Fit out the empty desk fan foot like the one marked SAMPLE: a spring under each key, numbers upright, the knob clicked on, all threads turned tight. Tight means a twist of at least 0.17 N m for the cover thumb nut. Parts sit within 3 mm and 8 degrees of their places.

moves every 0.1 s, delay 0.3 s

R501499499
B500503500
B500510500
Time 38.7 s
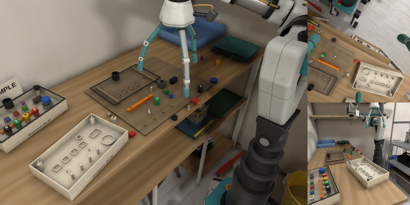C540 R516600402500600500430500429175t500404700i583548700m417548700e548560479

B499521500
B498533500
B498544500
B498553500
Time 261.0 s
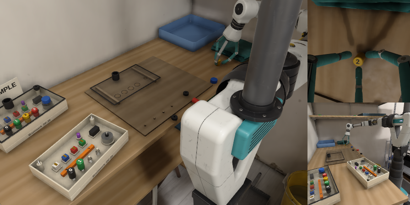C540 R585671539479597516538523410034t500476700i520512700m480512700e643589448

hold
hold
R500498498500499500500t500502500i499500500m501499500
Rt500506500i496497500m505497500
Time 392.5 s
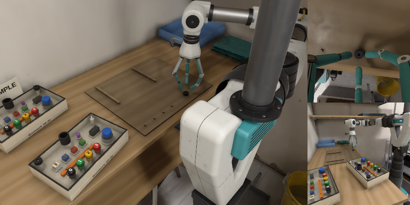C540 R538663474500600499591500542033t500477699i520511699m480512699e625591463

hold
R500504498
R500510497
R500517497
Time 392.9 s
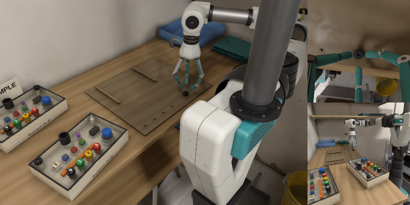C540 R538663474500600500591500542033t500477699i520511699m480512699e625591463

R500520498
R500519499
R500515499
R500509498
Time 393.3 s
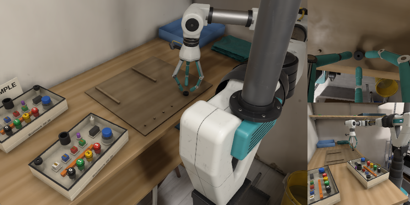C540 R538667474501600500591500542033t500477699i520511699m480512699e625592463

R500504498
hold
hold
hold
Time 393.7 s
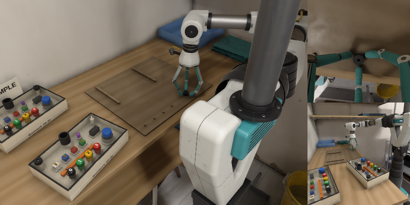C540 R538672474501600500591500542033t500477699i520511699m480512699e625593463

hold
hold
hold
R499498498
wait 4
Rt500504500i496498500m504498500
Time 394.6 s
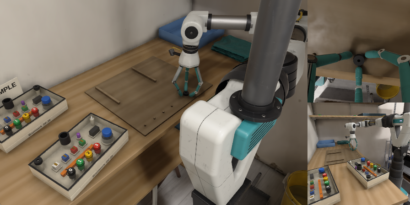C540 R537672474500600500591500542033t500477699i520511699m480512699e625593463

hold
Rt500504500m504498500
Rt500504500i496498500m503498500
Rt500504500m503498500
Rt500504500i496498500m503498500
Rt500501499i498499499
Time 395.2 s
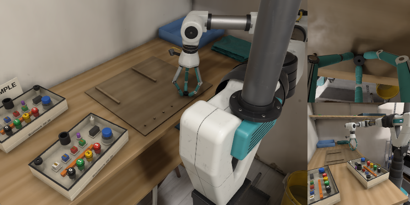C540 R537672474500600500591500542024t500482699i516509699m484509699e625593463

Rt500505498i493496497m507495497
R499494498500498501500t500506498i491495497m509495497
R497485497500496501500
R489477493500490500500
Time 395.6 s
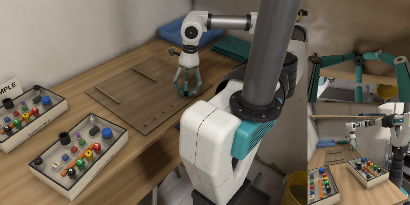C540 R537672473500600500591500542021t500484699i515508699m485509700e625593463

R476474486500482500500
R463476478500474500500
R452480472500467500500
R447482468500463500500
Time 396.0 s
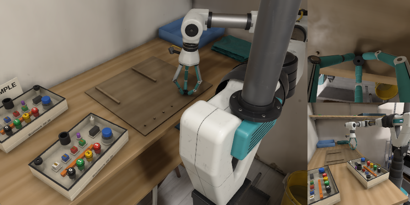C540 R536668473500600500588500548019t500485699i514508699m486508699e623593464

R443483466500459500500
R443485465500457500500e437502519
R442486465500455500500
R442487465500453501500
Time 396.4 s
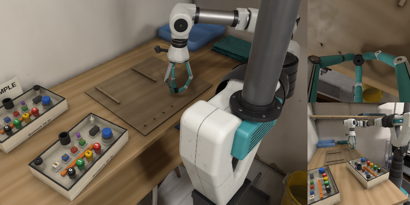C540 R521661465500600500566500575019t500485699i514508699m486508699e606595472

R442487465500452501500
R443488465500451501500
R442489465500451501500
R442490465500451501500
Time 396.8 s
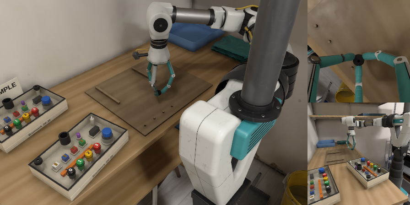C540 R502657455500600500521500598019t500485699i514508699m486508699e584595477

R442491465500451500500
R442491465501452500500
R442492465501453501500
R442493465501455501500
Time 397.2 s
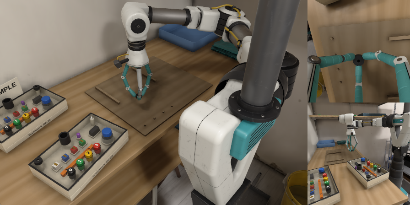C540 R483654444500600499468501595019t500485699i514508699m486508699e562595477

R443495466500457501500
R446497468500459501500
R451499470500462501500
R460504476500468501500
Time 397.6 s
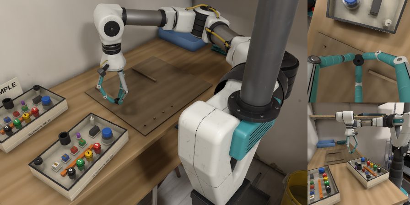C540 R464652434500600500425500567019t500485699i514508699m486508699e540594472

R472511482500475501500
R484513489500484501500
R493510494
hold
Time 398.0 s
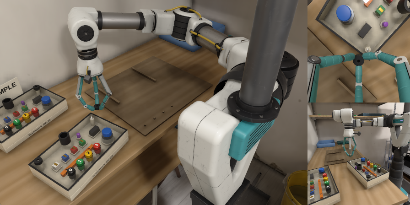C540 R449652426500600500405500532019t500485699i514508699m486508699e526593465

R499500498501499500500
hold
hold
R500499498
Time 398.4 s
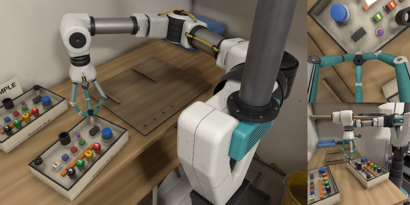C540 R446656424499600499402500522019t500485699i514508699m486508699e525594464

R501500498501500501500
R501502497
R501503498
R500504498
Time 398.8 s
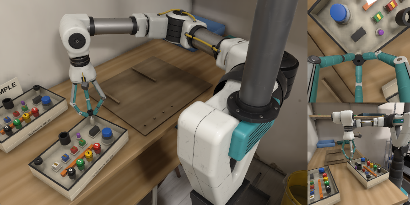C540 R446656424500600500402500521019t500485699i514508699m486508699e525594464

R500504498
R500505498
R500505498
R500505499
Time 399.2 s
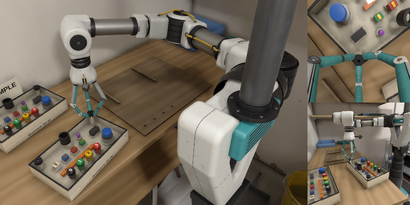C540 R446657424499600501402499521019t500485699i514508699m486508699e525595464

R500504499
hold
Ri493495498m509495497
hold
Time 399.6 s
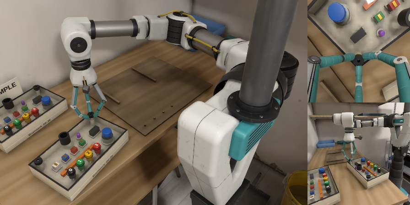C540 R446659424499600501402499521019t500485699i514507699m486508699e525596464

hold
hold
R500500498
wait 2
R500500498500506499500
R500500499499514499500
R500500499499533499500
R500500499499552500500
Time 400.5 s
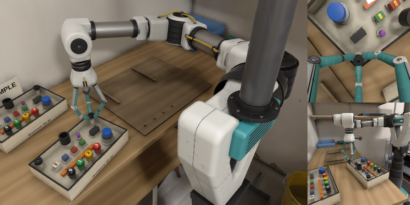C540 R446659424499600501402499521019t500484699i514507699m486508699e525596464

R500499498500566500500i492497497
R500499498500572500500
R500499498500574500500
R500500498500575500500
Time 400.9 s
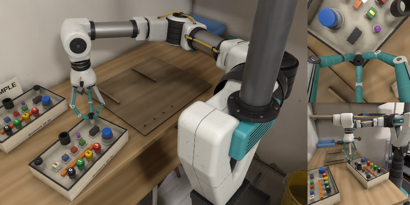C540 R446659424500600500417500555019t500485699i514507699m487509699e525597464

R500500498500575500500
R500500498500575500500i491497497m508493497
R501499498500575500500
R501499498500575500500
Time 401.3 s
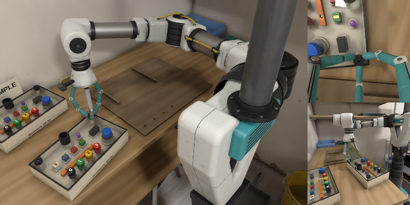C540 R446659424500600500482500598019t500485699i514507699m487509699e524598464

R501499498500575500500
R500499498500575500500
R500499498500575500500
R500499498500575500500
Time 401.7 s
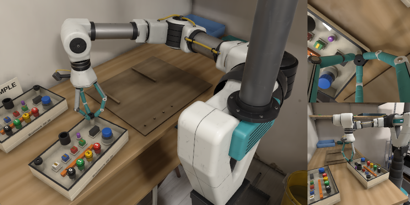C540 R446659424500600500560500580019t500485699i515508699m487509699e525600464

R500499498500575500500m506492497
R500499498500575500500
R500499498500575500500
R500499498500575500500e500496501
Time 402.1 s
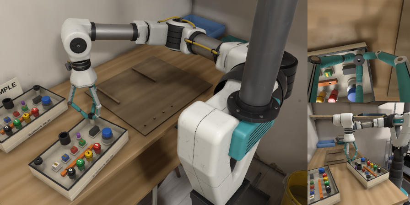C540 R446659424500600500599500510019t500485699i515508699m487509699e525602463

R500499498500575500500e501492502
R500499498500575499500
R500499498500575499500
R500499498500575500500t500504499i494498498m503495498
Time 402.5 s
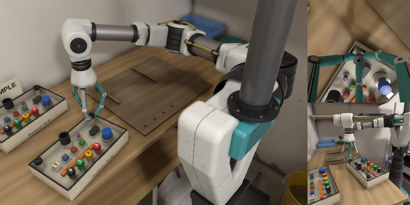C540 R446659424499600500575500434019t500484699i514507699m487508699e525602463

R500499498500574500500t500504499
R500499498500574500500
R500499499500575500500t500505499i495498499m503496499
R500499499500571500500
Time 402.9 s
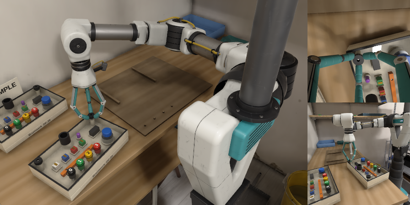C540 R446659424500600500503500400019t500483699i514508699m487507699e524602463

R500499499500552500500
R500499498500530500500
Ri497496499m505496498
hold
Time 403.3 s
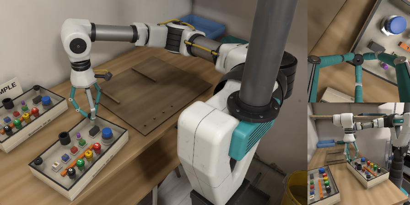C540 R446659424500600500431500428019t500483699i513508699m486507699e524604463

hold
hold
R501501499500499500500t500503499i498498499m502498499
R501503499500494500500t500501500i500501500m500500501
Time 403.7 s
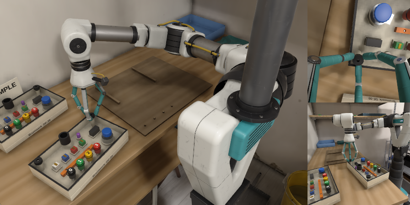C540 R446659424500600500419500441019t500483700i513507699m486507699e524604463

R501503499500475500500t500499500i501501500m499501500
R500502499500454499500t500498500i502501500m499501500
R500500499500437500500t500497500i502501500m498501499
R500499498500429500500t500497500i503501500
R500499498500426500500
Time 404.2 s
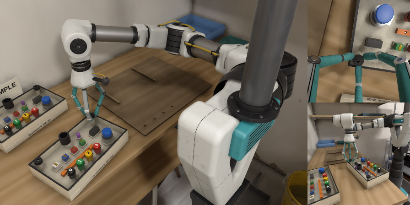C540 R446660424500600500428500431022t500482700i514509699m484508700e524604463

R500499499500425500500i502501500m499501500
R500499499501424500500m499501501
R500499499500424500500
R500499498500424500500
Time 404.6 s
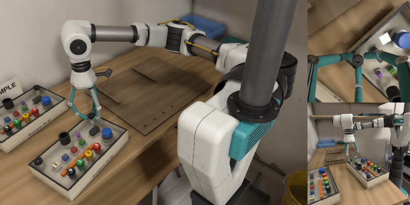C540 R446660423500600500495500400028t500479700i517510699m483509699e524602463

R500499499500425500500
R500499499500425501500
R500499499500425501500
R500499498500425500500
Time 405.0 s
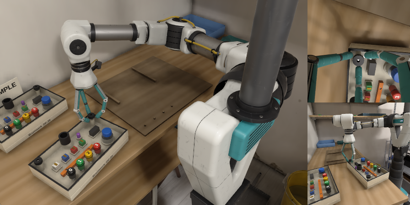C540 R446660424500600500571500429029t500479700i518510699m482510700e524600463

R500499498500425500500
R500499498500425500500
R500499499500425500500
R500499499500424500500
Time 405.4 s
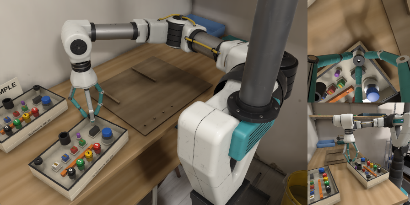C540 R446660424500600500600500504029t500479700i518510699m482510700e525598464

R500499499500424500500
R500499498500424500500
R500499498500425500500
R500499498500425500500
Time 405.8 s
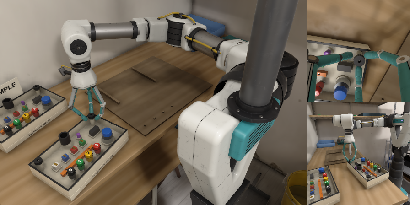C540 R446660424500600500565500576029t500479700i518510699m482510700e525596464

R500499499500425500500
R500499499500425500500
R501499499500425500500
R501499499500425500500
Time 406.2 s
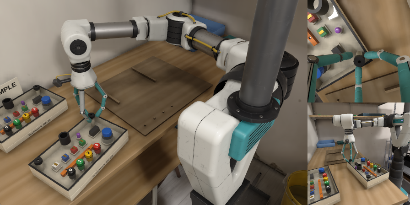C540 R446660424500600500488500599029t500479700i518510699m482510700e525595464

R500499499500424500500
R500499499500424500500
R500499499500428500500
R500499498500448500500
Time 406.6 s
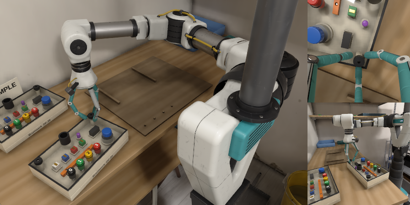C540 R446660424500600500419500559029t500479700i518510699m482510700e525594464

R500499498500470500500
hold
hold
hold
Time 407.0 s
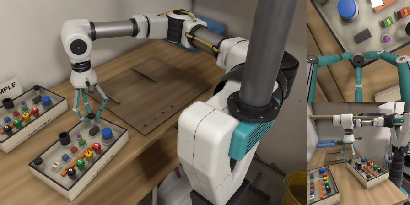C540 R446660424500600500400500491029t500479700i518510699m482510700e525594464

hold
R500498499t500505500i496498500m505497500
R500498499500501500500
R500497499t500505500i496498500m505497500
R500497499500502500500t500501499i496498500m501500499
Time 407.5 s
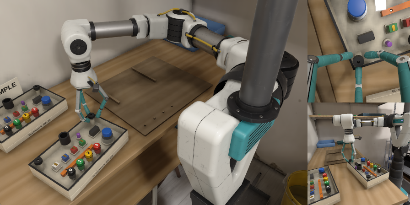C540 R446660424500600500401500485029t500479700i518510699m482510700e525593464

R500497499500504500500i496498500
R500497499501510500500t500504499i498499499m505497498
R500497499501529500500t500509498i492496497m511493497
R500498499501549500500t500511497i488493495m514491495
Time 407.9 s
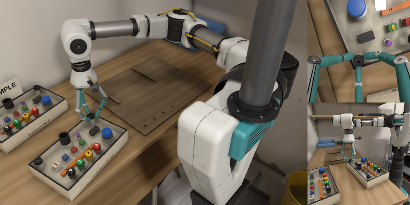C540 R446660424500600500401500486021t500483700i514508700m485509700e525593464

R500498499500564500500i486494495
R500498498500571500500t500511497i484494494m513490495
R500498499500574500500t500513496i482493493m515489494
R500498499500575500500t500514495i481493492m516488493
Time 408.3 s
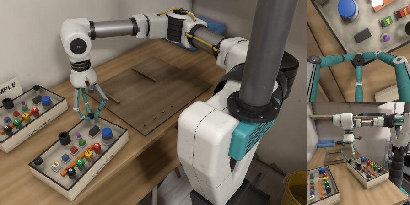C540 R446660424500600500402500519018t500485699i514506700m487508699e525593464

R500498499500575500500m517487493
R501498499500575500500
R501498499500575500500i481493493
R501498499501575500500
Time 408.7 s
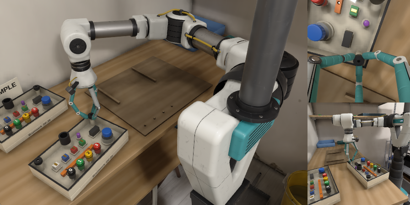C540 R446660424500600500446500584018t500485699i513507699m487508699e525595464

R501498499501574500500
R501498498501574500500
R501498498500575500500
R501498498500575500500
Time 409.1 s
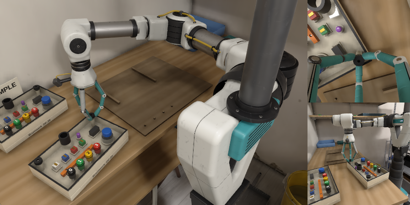C540 R446660424500600500525500597017t500485699i513507699m487508699e525596464

R501497498500575500500t500513496i480494493m516487493
R501497498500575500500
R501497498501575500500
R500497498501575500500
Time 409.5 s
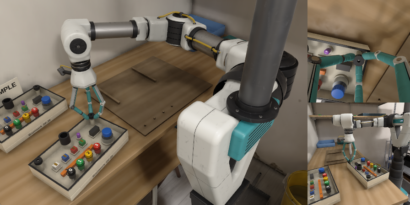C540 R446660424500600500588500548017t500485699i513507699m487508700e525597464

R500498498501575500500
R500498498500575500500
R500498498500575500500
R500497498500574500500
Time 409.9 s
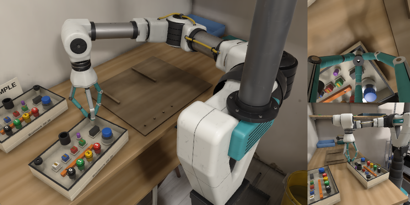C540 R446660424500600500595500469018t500485699i513507699m486507700e525598464

R500497498500574500500
R500497498500575500500
R500497498500575500500
R500497498500575500500
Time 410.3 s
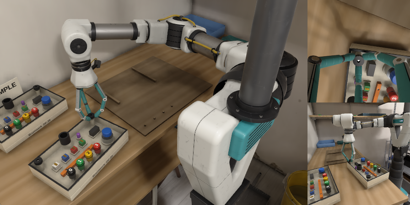C540 R446660424500600500542500409018t500485699i513507699m486507700e525600464

R499497498500575500500
R499498498501571500500
R499497499501552500500
R500497499500530500500
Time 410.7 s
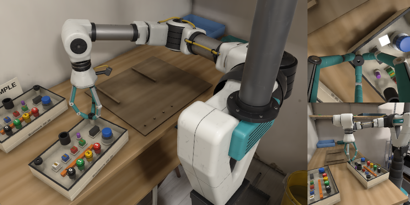C540 R446660424500600500462500407018t500485699i513507699m486507700e525602463

R500497499
hold
hold
hold
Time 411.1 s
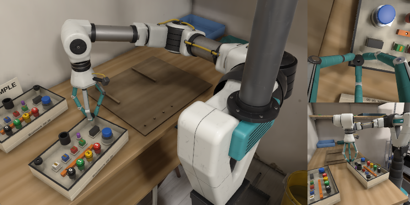C540 R446660424500600500420500441018t500485699i513507699m486507700e524603463

R500499499500499500500t500507498i490497497m509494497
R500500499500494500500t500501500i500500501m500500501
R500500499501475500500t500499500i501500500m499500500
R500500499501454500500t500498500i501501500m499501500
R500500499501436500500t500498499i501501499m498501499
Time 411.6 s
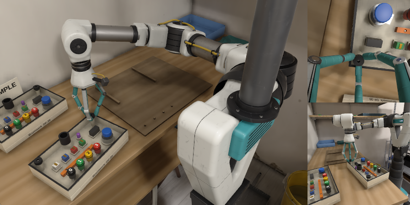C540 R446660424500600500419500441019t500484699i513508700m486508700e525603463

R500500498500428500500t500498499i502501499
R500499499500426500500t500498500i503501500m497502500
R500499499500425500500i502501500m498501500
R500499499500425500500i502501500m499501500
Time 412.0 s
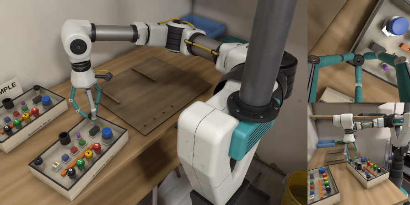C540 R446660424500600500465500406024t500482699i515509699m483509700e525602463

R500499498500424500500t500499500
R500499498500424500500
R500499498501425500500
R500499499500425500500
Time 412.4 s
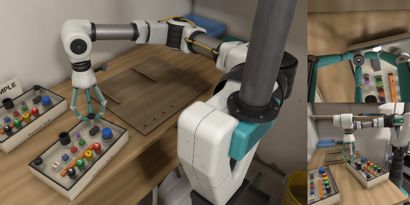C540 R446660424500600500545500411028t500480699i518510699m482510700e525600464

R501499498500425500500
R501499499500424500500
R500499499500424500500
R500499499500424500500
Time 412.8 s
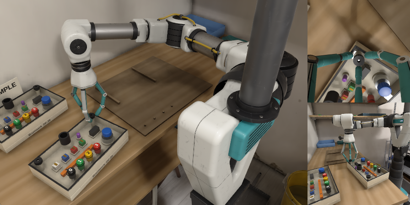C540 R446660424500600500596500472029t500479699i518511699m482510700e525598464

R500499498500425500500
R500499498500425500500
R500499498500425500500
R500499499500424500500
